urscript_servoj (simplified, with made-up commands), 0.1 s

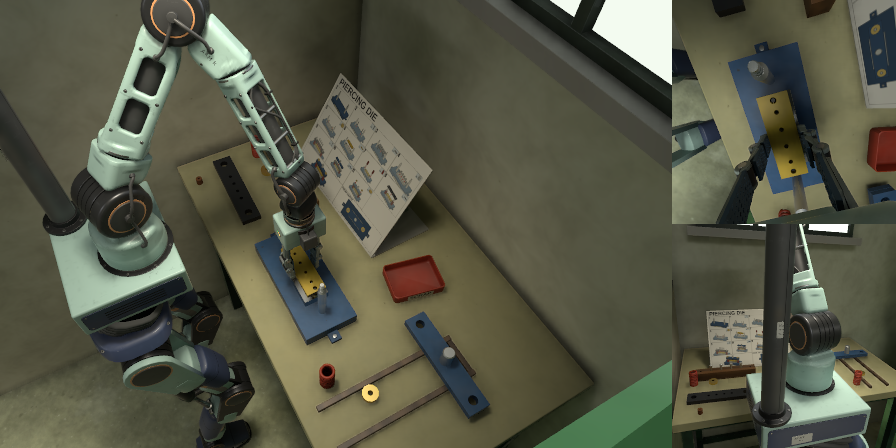R joints -16 30 -41 135 44 28 28, 342 -125 91, 0 -1 -100, 100 -1 0, 47. Torso joints 414. Base. Camera 88 -711 1099, 30 52 -80, 88 -48 2
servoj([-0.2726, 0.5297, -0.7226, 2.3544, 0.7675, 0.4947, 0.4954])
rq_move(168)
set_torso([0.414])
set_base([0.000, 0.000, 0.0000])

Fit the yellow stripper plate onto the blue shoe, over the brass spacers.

servoj([-0.2537, 0.5413, -0.7016, 2.3527, 0.7866, 0.4873, 0.4789])
rq_move(186)
set_base([0.000, 0.000, 0.0001])
